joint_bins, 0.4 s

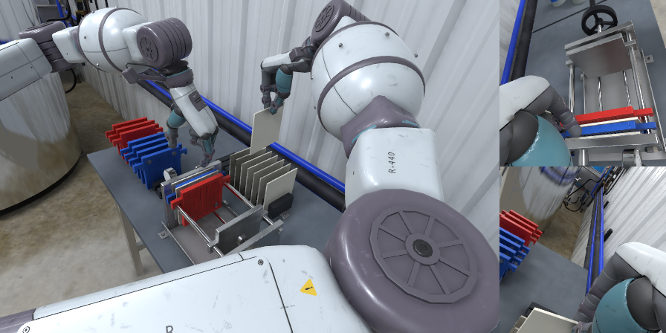R joints 136 32 -81 79 120 -69 -36, 826 0 316, 2 12 -99, 12 99 12, 0, tips 21 48 153, 25 66 155, 9 55 80. L joints 132 44 -79 119 94 -82 11, 613 63 216, -6 29 -95, -42 86 29, 47, tips 21 -12 153, 21 -104 154, 9 -54 92. Torso joints 279. Base. Camera 323 -443 605, 57 57 -59, 74 -66 9

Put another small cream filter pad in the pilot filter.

123 154 136 158 139 125 118 0 128 128 128 128 128 128 128 128 128 128 157 130 147 107 135 175 132 128 133 128 128 123 128 128 128 128 126 128 128 128
